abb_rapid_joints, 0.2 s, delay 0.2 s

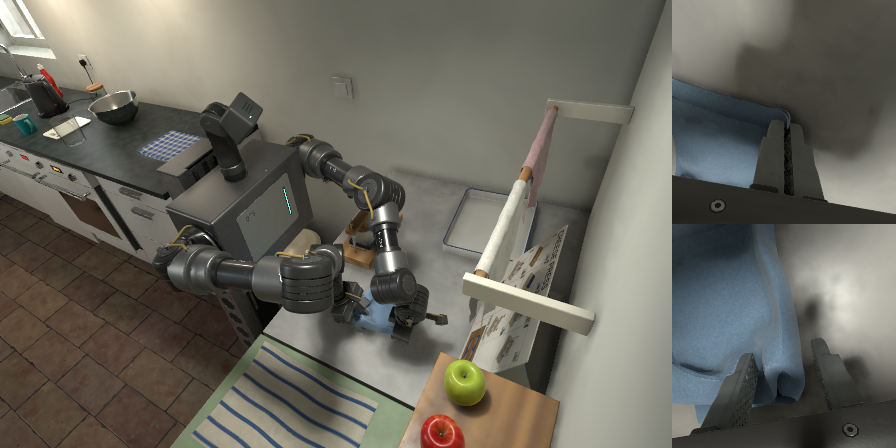R joints 104 -2 -122 126 -55 -25 25, 400 -20 21, 27 17 -95, 15 -98 -14, 46. L joints 99 -19 -131 58 -68 42 -8, 524 -6 24, -23 14 -96, 10 -98 -17, 3. Torso joints 670. Base. Camera 829 -580 1026, -47 58 -66, 84 52 -14
T_ROB_R: MoveAbsJ [104.3,-2.0,-122.4,126.4,-54.7,-25.0,24.8], vmax, fine, tool0;
T_ROB_R: g_MoveTo 46.2;
T_ROB_L: MoveAbsJ [99.2,-18.7,-131.4,57.6,-68.0,41.6,-8.1], vmax, fine, tool0;
T_ROB_L: g_MoveTo 3.1;
Set_torso [669.6];
Set_base [0.0,0.0,0.0];

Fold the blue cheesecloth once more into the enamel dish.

T_ROB_R: MoveAbsJ [104.2,-2.1,-122.4,126.3,-54.7,-25.0,24.8], vmax, fine, tool0;
T_ROB_R: g_MoveTo 28.2;
T_ROB_L: MoveAbsJ [99.2,-18.7,-131.4,57.5,-68.0,41.6,-8.1], vmax, fine, tool0;
T_ROB_L: g_MoveTo 0.0;
